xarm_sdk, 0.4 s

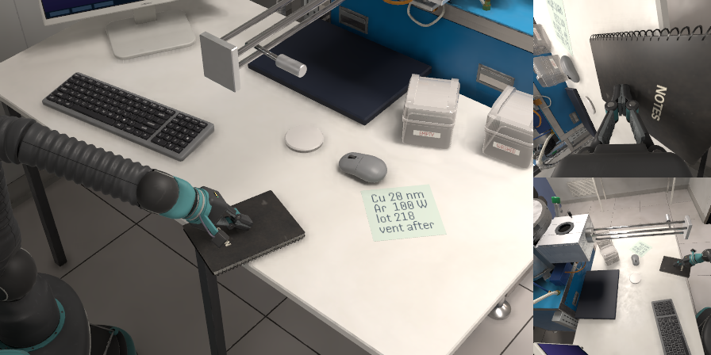R -6 -542 29, 30 -65 -70, -29 64 -71, 0. Camera -1168 -595 1218, 74 0 -68, -4 -100 -4
arm.set_servo_cartesian([-5.8, -541.9, 28.9, -134.6, 0.0, -155.3])
arm.set_gripper_position(0)

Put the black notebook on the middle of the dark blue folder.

arm.set_servo_cartesian([-12.1, -534.8, 37.7, -133.2, 0.1, -155.0])
arm.set_gripper_position(136)
